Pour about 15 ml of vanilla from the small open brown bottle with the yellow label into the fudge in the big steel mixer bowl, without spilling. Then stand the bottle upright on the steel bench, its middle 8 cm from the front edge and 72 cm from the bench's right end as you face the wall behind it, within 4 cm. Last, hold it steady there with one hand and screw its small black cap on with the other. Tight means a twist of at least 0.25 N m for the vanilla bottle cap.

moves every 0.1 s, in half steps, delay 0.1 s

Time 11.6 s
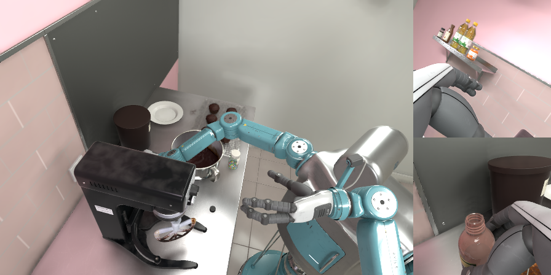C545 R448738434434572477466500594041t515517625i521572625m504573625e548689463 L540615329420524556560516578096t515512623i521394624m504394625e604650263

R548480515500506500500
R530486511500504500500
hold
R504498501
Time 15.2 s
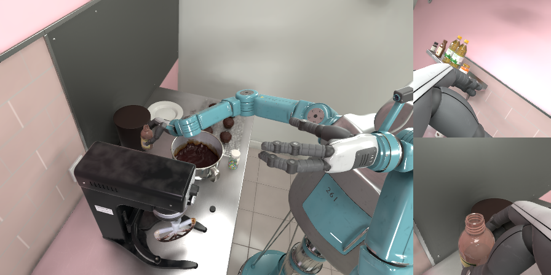C545 R460695438434572479472502596041t515517625i521572625m504573625e559662467 L540575329421524556560516578096t515512623i521394624m504394625e594631284

R580522525486512488500
R592526528483514485500
R600528529482514484500
R598530528482514484500
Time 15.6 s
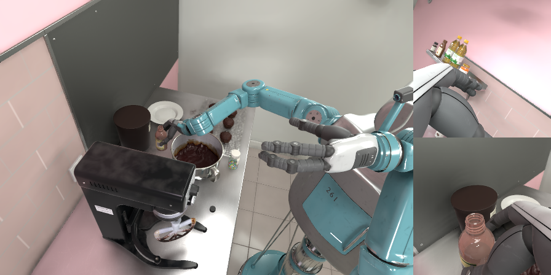C545 R477701443438575477481514597041t515517625i521572625m504573625e567650477 L540575329421524556560516578096t515512623i521394624m504394625e594631284

R582524525485512487500
R562518520488510489500
R552516517489508491500e517444507
R552516517489508491500e523468510
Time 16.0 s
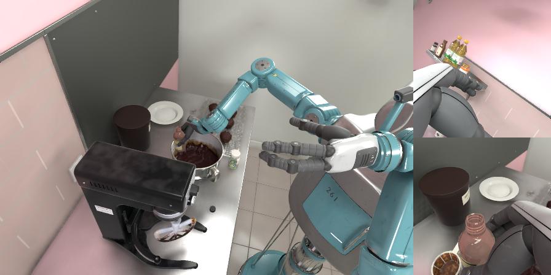C545 R493706448442578474490525596041t515517625i521572625m504573625e571633481 L541575329420524556560516578096t515512623i521394624m504394625e594631284

R552518517486508488500e531484516
R551522518481508486500e537490519
R549528517478508486500t503523495e539490519
R546534517472508483500e532486512
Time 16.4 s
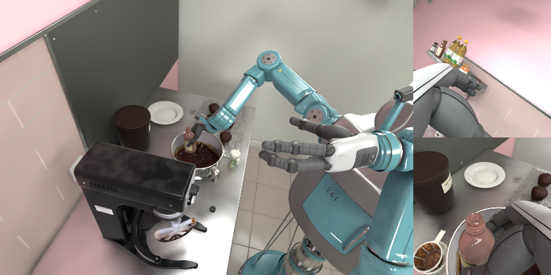C545 R504710451447579468498537593041t515517625i521572625m504573625e578630484 L541575329420524556560516578096t515512623i521394624m504394625e594631284

R539534513468506482500e529480509
R530536511468504482500
R525536508468504482500
R519530509466504484500
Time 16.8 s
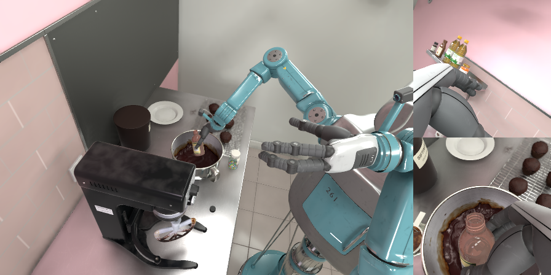C545 R512718453455576452508556582041t515517625i521572625m504573625e583627486 L541575329420524556560516578096t515512623i521394624m504394625e594631284

R515526508465502482500
R513524503465502482500
R510522498465502485500
R507516495465500485500
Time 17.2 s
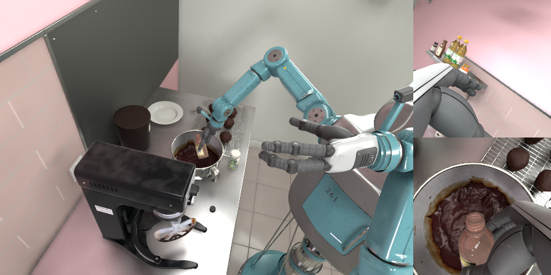C545 R515723453463566435518574565041t516517625i521572625m504573625e582628486 L541575329420524556560516578096t515512623i521394624m504394625e594631284

R504512495468500485500
R502510494471500488500
R502508494477500490500
R501504496485500492500
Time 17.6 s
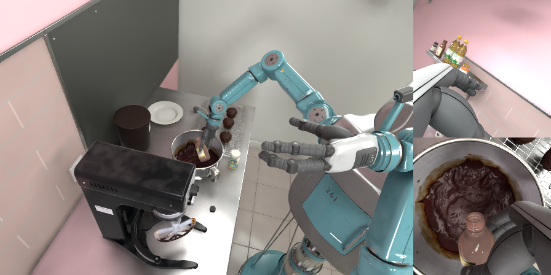C545 R516726452468553422525584547041t516517625i521572625m504573625e581633486 L540575329420524556560516578096t515512623i521394624m504394625e594631284

R500502497491500495500t501522495
R501500498
hold
hold
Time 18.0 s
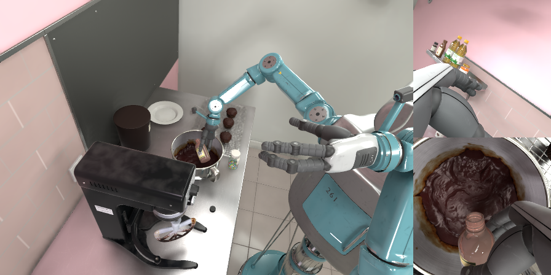C545 R516726451470550419528586542041t516517624i521572625m504573625e580634485 L540575329420524556560516578096t515512623i521394624m504394625e594631284

hold
hold
hold
hold
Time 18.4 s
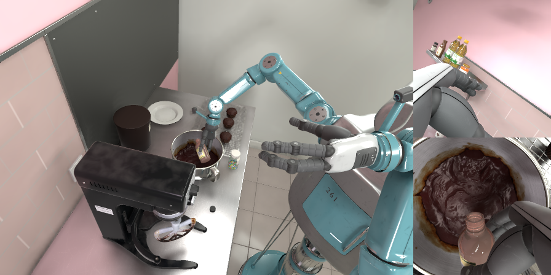C545 R516726451470550419528586542041t516517624i521572625m504573625e580634485 L540575329420524556560516578096t515512623i521394624m504394625e594631284

hold
Rt500522495
hold
hold
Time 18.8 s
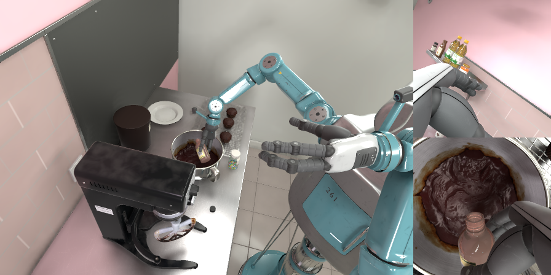C545 R516726451470550419528586543041t516517624i521572625m504573625e580634486 L541575329420524556560516578096t515512623i521394624m504394625e594631284

hold
hold
hold
hold
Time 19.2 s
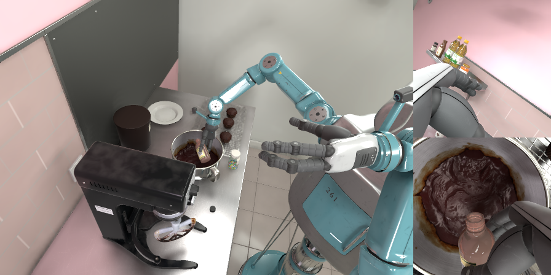C545 R516726451470550419528586543041t515517624i521572625m504573626e580634486 L541575329420524556560516578096t515512623i521394624m504394625e594631284

hold
hold
hold
R500502500494498498500
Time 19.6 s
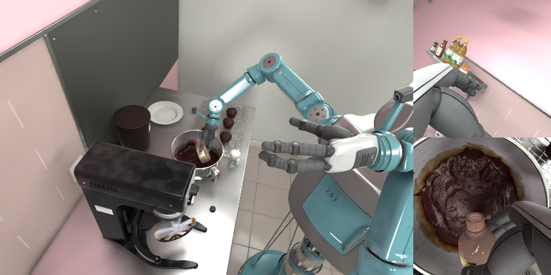C545 R516726451470550419528586543041t515517624i521572625m504573626e580634486 L541575329420524556560516578096t515512623i521394624m504394625e594631284

R500504500488496495500
R500502500484496494500
R500498500483498493500t502523495i500485497m500491498
R501496498481500491500
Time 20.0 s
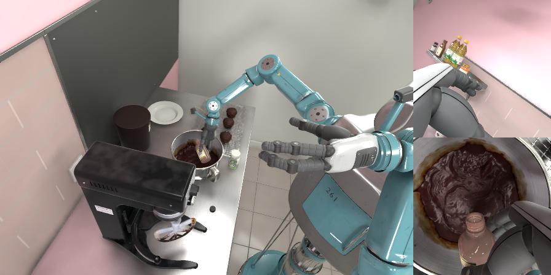C545 R516726451473544414530588536041t515517624i521572625m504573626e578636485 L540575329420524556560516578096t515512623i521394624m504394625e594631284

R501496498481500491500
R500498500484500494500
R500498500488500495500
R500498500493500496500
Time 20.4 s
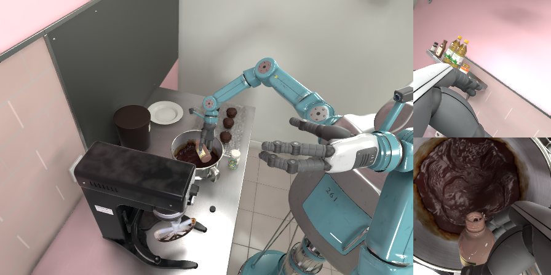C545 R516726451475534409535591524040t516518624i521572626m504573626e576639484 L540575329420524556560516578096t515512623i521394624m504394625e594631284

R500498500494500498500
R500498500
hold
hold
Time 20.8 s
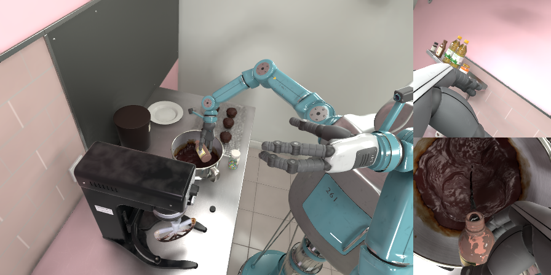C545 R516725451476531408536591521040t516518624i521572626m504573626e575640483 L541575329420524556560516578096t515512623i521394624m504394625e594631284

hold
hold
hold
hold
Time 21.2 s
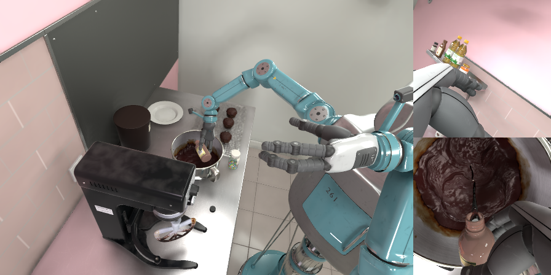C545 R516725451476531408536591521040t516518624i521572626m504573626e575640483 L541575329420524556560516578096t515512623i521394624m504394625e594631284

hold
hold
hold
hold
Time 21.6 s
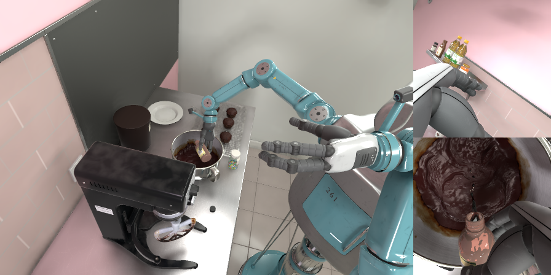C545 R516725451476531408536591521040t516518624i521572626m504573626e575640483 L541575329420524556560516578096t515512623i521394624m504394625e594631284

hold
hold
hold
hold
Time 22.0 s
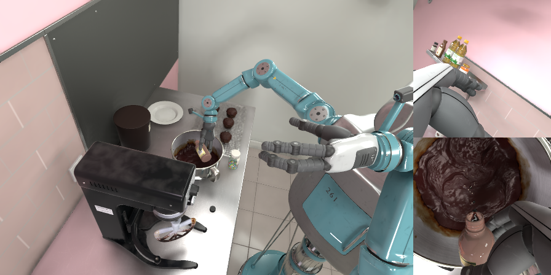C545 R516725451476531408536591521040t516518624i521572626m504573626e575640483 L541575329420524556560516578096t515512623i521394624m504394625e594631284

hold
hold
hold
hold
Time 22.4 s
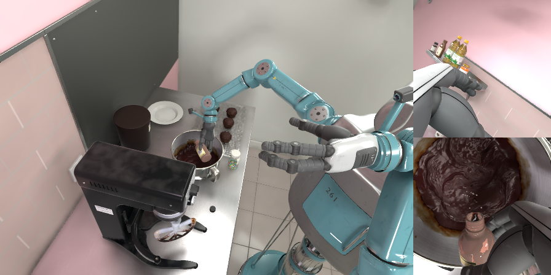C545 R516725451476531408536591521040t516518624i521572626m504573626e575640483 L541575329420524556560516578096t515512623i521394624m504394625e594631284

hold
hold
hold
hold
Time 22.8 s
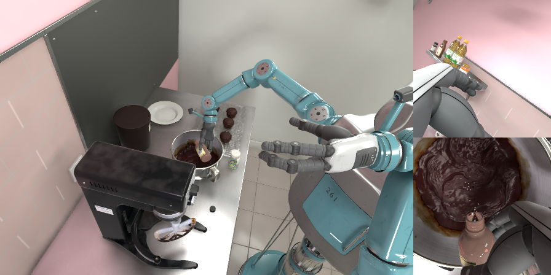C545 R516725451476531408536591521040t516518624i521572626m504573626e575640483 L541575329420524556560516578096t515512623i521394624m504394625e594631284

hold
hold
hold
hold
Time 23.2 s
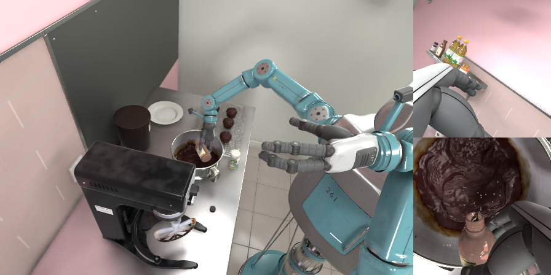C545 R516725451476531408536591521040t516518624i521572626m504573626e575640483 L541575329420524556560516578096t515512623i521394624m504394625e594631284

hold
hold
hold
hold
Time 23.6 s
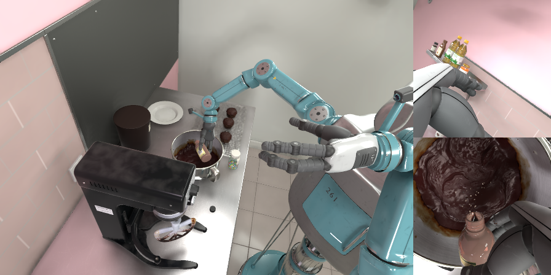C545 R516725451476531408536591521040t516518624i521572626m504573626e575640483 L541575329420524556560516578096t515512623i521394624m504394625e594631284

hold
hold
R500500500506500502500
R500502500512500505500
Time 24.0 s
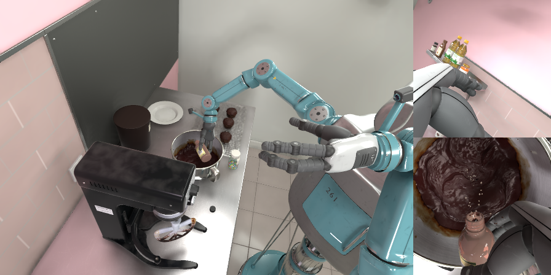C545 R516725451476532408536591522040t516518624i521572626m504573626e576639484 L541575329420524556560516578096t515512623i521394624m504394625e594631284

R503502500520500507500
R502502501528500511500
R499500502532500515500
R499498502534500516500
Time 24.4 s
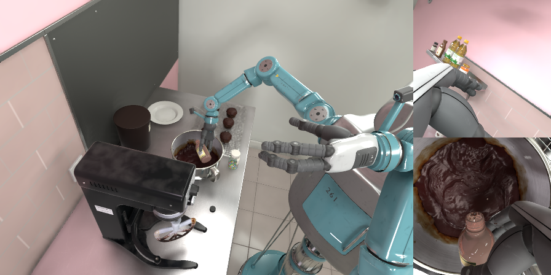C545 R516726451473544415530588536040t516518624i521572626m504573626e579635485 L541575329420524556560516578096t515512623i521394624m504394625e594631284

R496492502534498516500
R492486503532496518500
R490484505532496518500
R489486504534494516500
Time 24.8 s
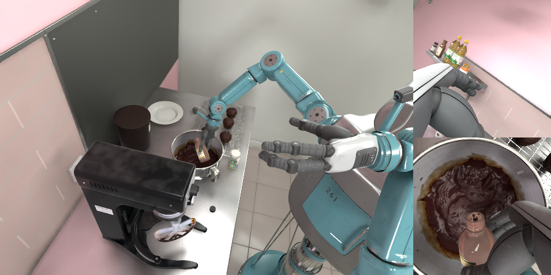C545 R515725452468560427519580557040t516517624i521572626m504573626e581630486 L541575329420524556560516578096t515512623i521394624m504394625e594631284

R489486504534494516500
R489486501532494518500
R487484499531492519500
R486484498528488519500
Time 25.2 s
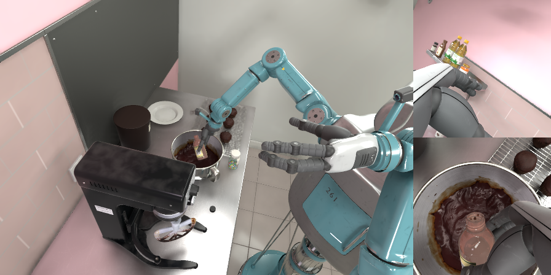C545 R513723453463572441507565575040t516517624i521572626m504573626e581628485 L540575329420524556560516578096t515512623i521394624m504394625e594631284

R484486494527484521500
R482488490526482522500
R481486488524482524500
R482486490523482523500
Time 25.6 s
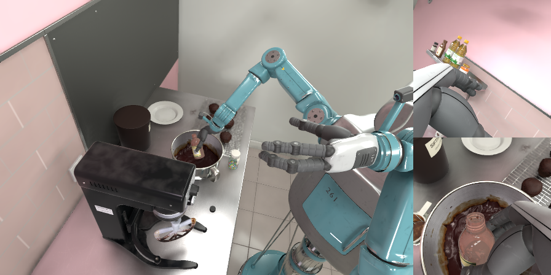C545 R509720452457576451488549586040t516517624i521572626m504573626e580629485 L541575329420524556560516578096t515512623i521394624m504394625e594631284

R482486490524482521500
R482486490524480521500
R482486490526480522500
R482488490524482524500e494518500
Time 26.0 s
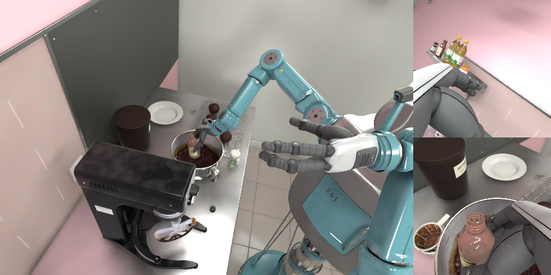C545 R505717450452577458469530590040t516517624i521572626m504573626e579631485 L541575329420524556560516578096t515512623i521394624m504394625e594631284

R484488488523482523500e499526502
R482486490521482521500
R487490491520484517500
R488490492517488515500
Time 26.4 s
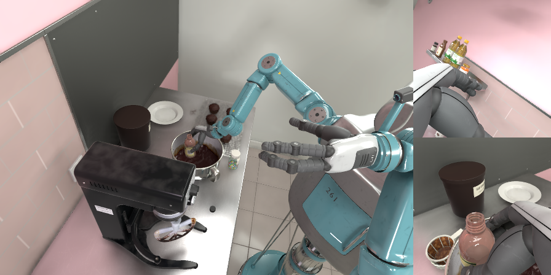C545 R501715448445575464455509589040t516517624i521572626m504573626e578635485 L541575329420524556560516578096t515512623i521394624m504394625e594631284

R493494496512492511500
R495496496508494507500
R498498499
hold
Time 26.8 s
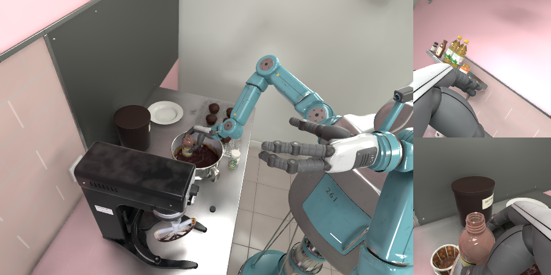C545 R499714447442574466449499586040t516517624i521572626m504573626e577636484 L541575329420524556560516578096t515512623i521394624m504394625e594631284

hold
R499498492
R497496479500502500500
R493492459500504500500
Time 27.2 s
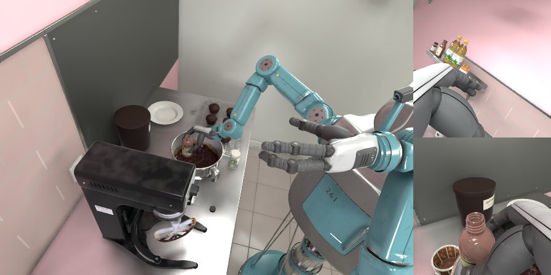C545 R499714446442574467449499586040t516517624i521572626m504573626e576637484 L541575329420524556560516578096t515512623i521394624m504394625e594631284

R490490438500506500500
R496494417501508498500
R507500405501512498500
R527516406500516500500e438568446
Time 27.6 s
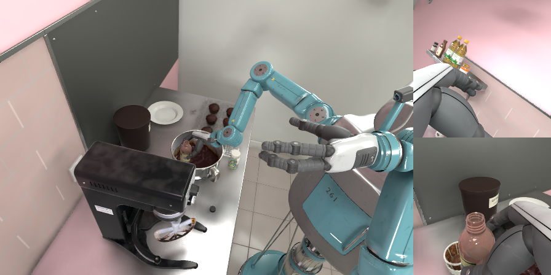C545 R498713432441575470454499589040t516517624i521572626m504573626e567647478 L541575329420524556560516578096t515512623i521394624m504394625e594631284

R544530414502518501500e450582442
R559542430502516501500e477602448
R570552447500518500500e506616454
R574554456500520500500e521616455
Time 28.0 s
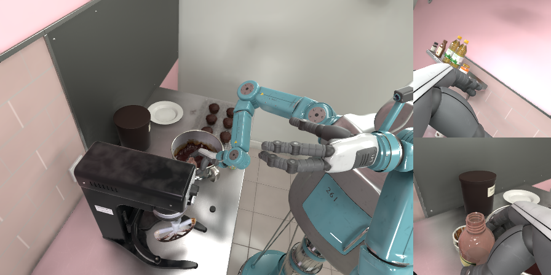C545 R508720416437575478465498594040t516517624i521572626m504573626e562667467 L540575328420524556560516578096t515512623i521394624m504394625e594631284

R574554456500520500500e531612450
R566550462499516502500e547604453
R555542471499514502500e587610459
R549540484500516500500e614610459
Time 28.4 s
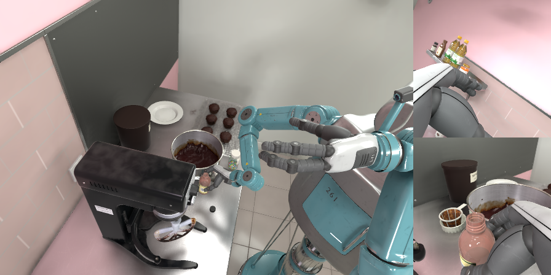C545 R522730407434574486477499597040t516517624i521572626m504573626e573690457 L540575328420524556560516578096t515512623i521394624m504394625e594631284

R554546502500522500500e619592456
R560554510500528500500e608568456
R561558516500530500500e597548460
R557556520502530501500e588536463
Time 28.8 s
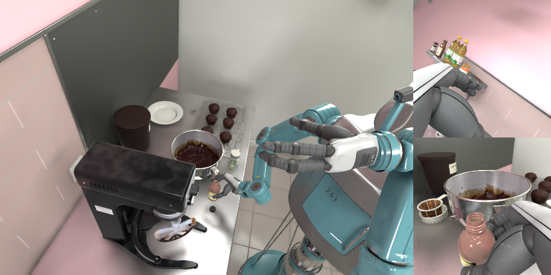C545 R534741408434575497495499600040t516517624i521572626m504573626e596706449 L541575329420524556560516578096t515512623i521394624m504394625e594631284

R551550529500522503500e584522478
R546542535499514502500e580508493
R538530539500502500500e572496512
R531520538500494500500e561486524
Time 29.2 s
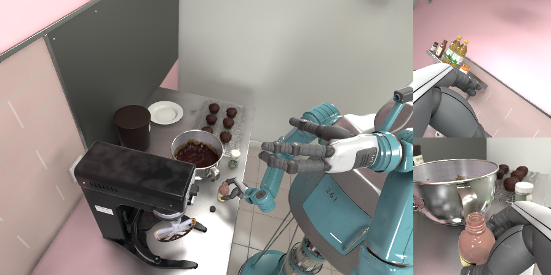C545 R544751415433574507509499600040t516517624i521572626m504573626e612708447 L541575329420524556560516578096t515512623i521394624m504394625e594631284

R522512533500492500500e546484527
R516506525500492500500e531484522
R509504514e518490513
Re507496504
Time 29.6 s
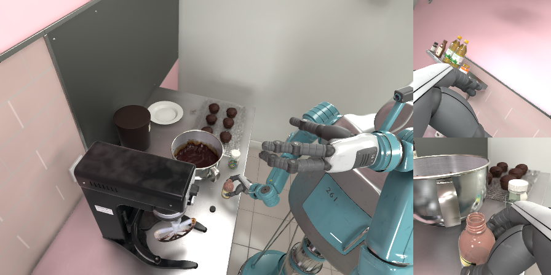C545 R549753421433574503503499600040t516517624i521572626m504573626e620705451 L541575329420524556560516578096t515512623i521394624m504394625e594631284

hold
hold
hold
R500504500e508502494
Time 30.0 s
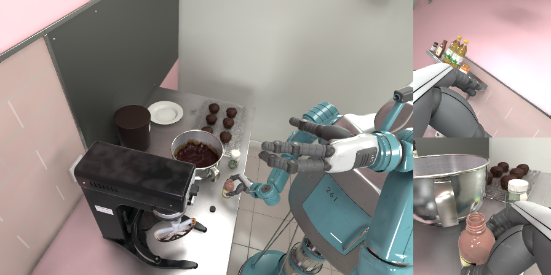C545 R549754421433574503503499600040t516517624i521572626m504573626e620705451 L541575329420524556560516578096t515512623i521394624m504394625e594631284

R501508498e515504489
R501508498e516504488
R500506497e513504488
R500508497e513504488
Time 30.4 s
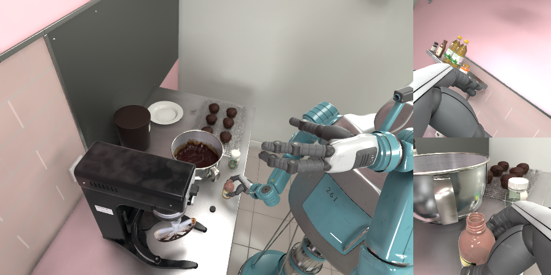C545 R549755421433574503503499600040t516517624i521572626m504573626e623706449 L541575329420524556560516578096t515512623i521394624m504394625e594631284

R501508498e515504486
R501508498e515504486
R500508497e515504486
R500508497500498500500e513502485
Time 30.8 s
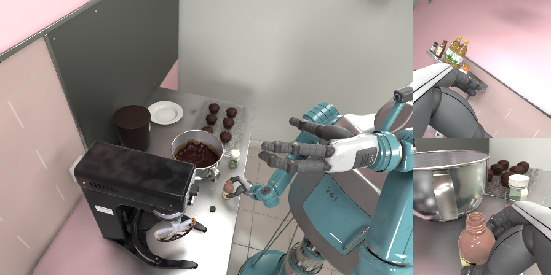C545 R549757421433574503503498600040t516517624i521572626m504573626e626707446 L541575329420524556560516578096t515512623i521394624m504394625e594631284

R502498501500500500500e496498505
hold
hold
hold
